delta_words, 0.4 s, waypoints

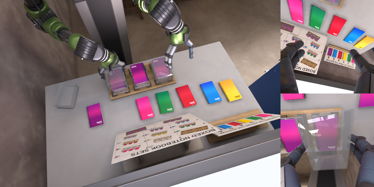R -185 725 445, -2 100 -1, -96 -2 -29, 94, tips 0 -56 146, 12 55 147, -12 55 147. L 149 620 436, 13 88 -45, 87 12 47, 107, tips 0 62 145, 12 -62 147, -12 -62 147. Base. Camera 881, -5 91 40, 100 6 0

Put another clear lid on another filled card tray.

R right 1 down 12 away 5 tipaway 1 cw 2 tipright 1 close 15t500512501i500491500m500489501 L right 0t500500500i500500500m500500500 B500500500
